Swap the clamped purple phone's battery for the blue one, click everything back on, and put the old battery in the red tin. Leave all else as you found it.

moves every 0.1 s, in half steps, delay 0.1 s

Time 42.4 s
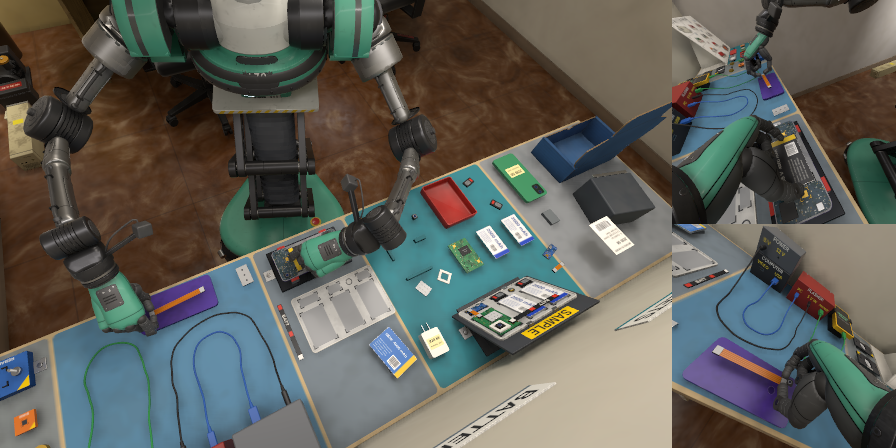C561 R420682296508600504544500410002t517534607i519556608m506545564r490543557l478542552e363645387 L499676332484592535590499544049t516497624i515410625m506456574r490460566l479461560e558655398

Lt498495500i499505500
Lt499495500
Li500506500
Lt499494500
Li500501500
Li500506500
Lt500482500i501517500m500500498r500499498l500500498
Lt500471498i502528497m500500497r500500497
Rt501505497 Lt500467497i502531496m500500497r500500497l501500497
Lm500500497r500500497
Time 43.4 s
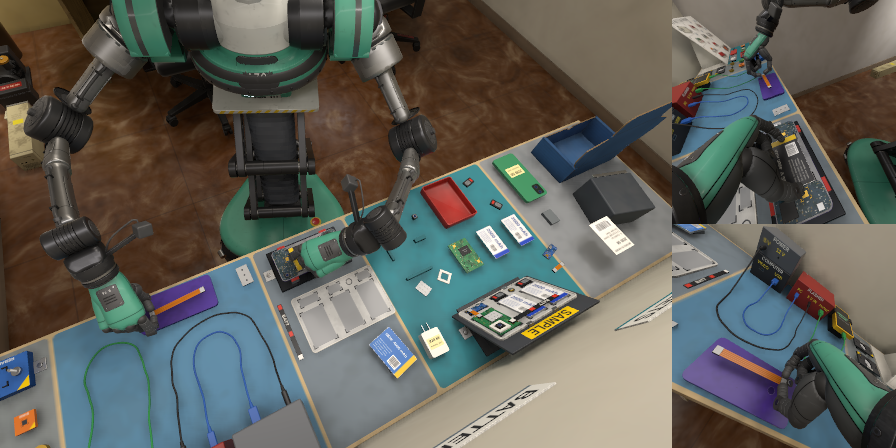C561 R420682296508600504544500410002t517534607i519556608m506545564r490543557l478542552e363645387 L499676332484592535590499544047t517496624i516413625m506456572r490460564l478461558e558656398

Lm500500497r500500497l501499498
Lm500500497r500500497l501499498
Lm500500497r500500497l500500498
Lm500500497l500500498
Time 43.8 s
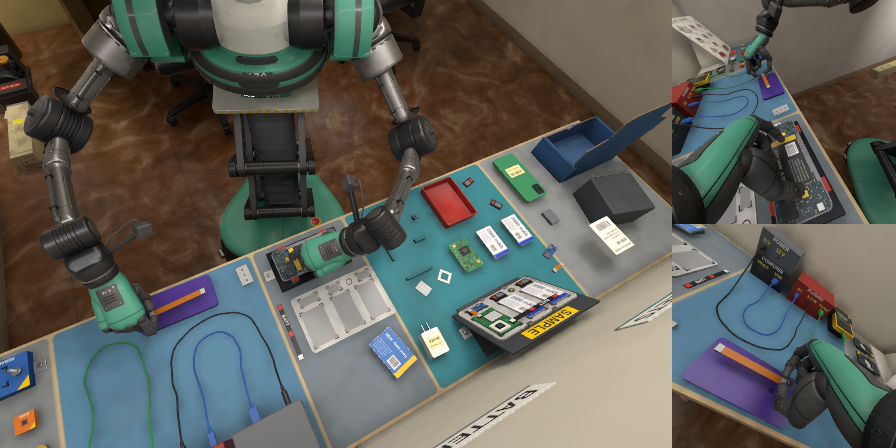C561 R420682296508600504544500410002t518534606i519557608m506545564r490543557l478542552e363645387 L499676332484592535590499544047t517496625i516413625m506456568r490460560l479460555e558655398

Lm500500497r500499497l500500498
L500506503
L500502503m500499497r500499498l500499498
L500496503
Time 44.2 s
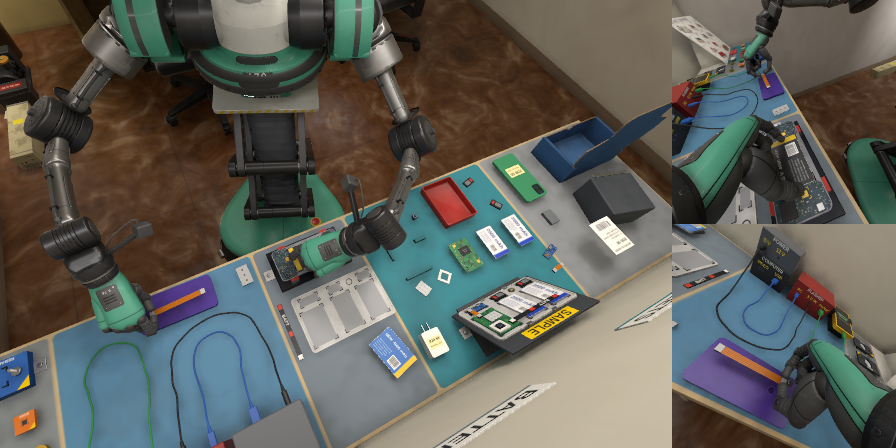C561 R420682296508600504544500410002t518534606i519557608m506545564r490543557l478542552e363645387 L499676332484592535590499544047t516496625i515413625m506456564r490459557l479459552e559656398

L500486503
L499476502t501468496r500499499l500499499
L502468501
L502468501
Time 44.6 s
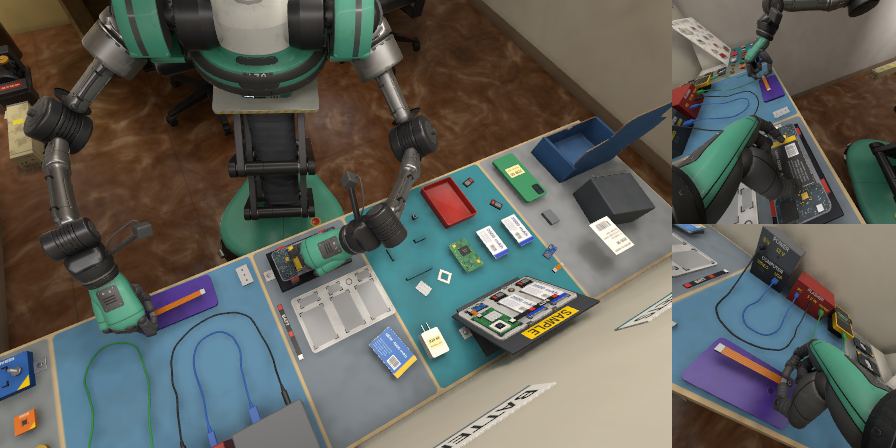C561 R420682296508600504544500410002t518534606i519557608m506545564r490543557l478542552e363645387 L499672332484592535590499545042t515491625i515413626m506455563r490458556l478458551e559655397

L500478500
hold
hold
hold
L505500488502492501500
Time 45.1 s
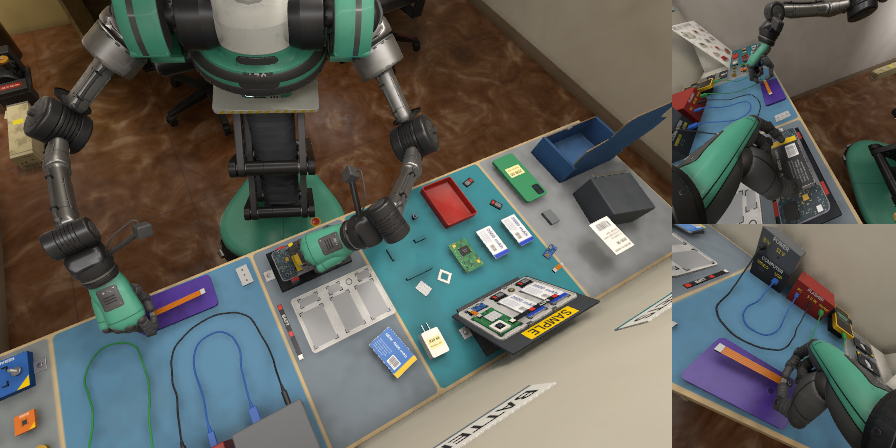C561 R420682296508600504544500410002t518534606i519557608m506545564r490543557l478542552e363645387 L499670332484592535590499544042t515491625i515414626m506455563r490458556l478458551e559654396

L511500472502482501500
L515498455499472502500
L520500443499466502500
L519500438500462500500
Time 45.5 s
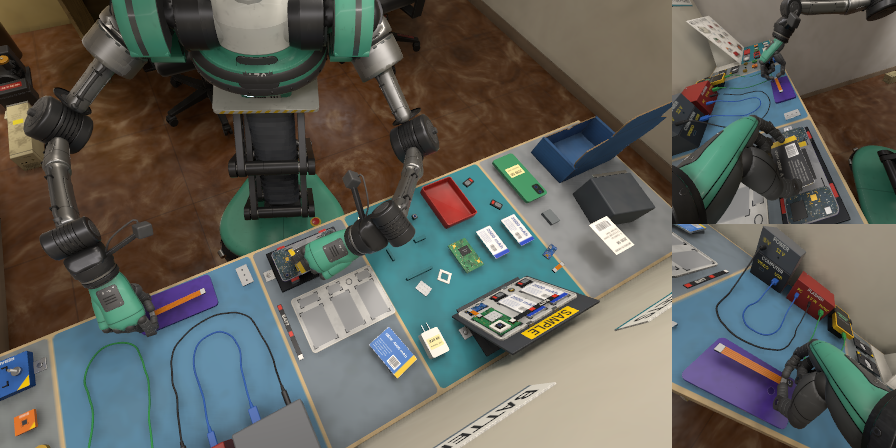C561 R420682296508600504544500410002t518534606i519557608m506545564r490543557l478542552e363645387 L501670325478592532582500557042t515491625i515414626m506455563r490458556l478458551e559653395

L519500438500460500500
L519498438499460502500
L522498437499462502500
L522500437500462500500
